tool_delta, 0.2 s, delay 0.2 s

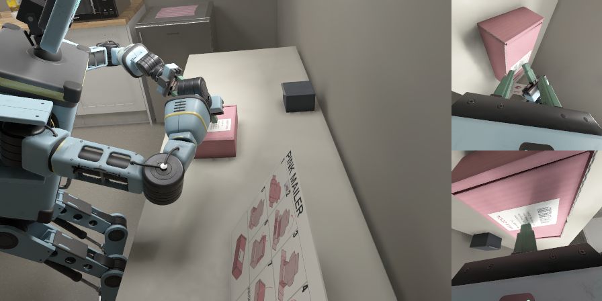R -96 605 1058, 19 80 56, -98 13 14, 0. L -186 559 1165, 71 39 -59, 47 -88 -2, 50. Base. Camera 1537, -5 57 82, 100 9 0

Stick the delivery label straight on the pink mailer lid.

R506506505500500500501 L517509479500500500500 B500500500
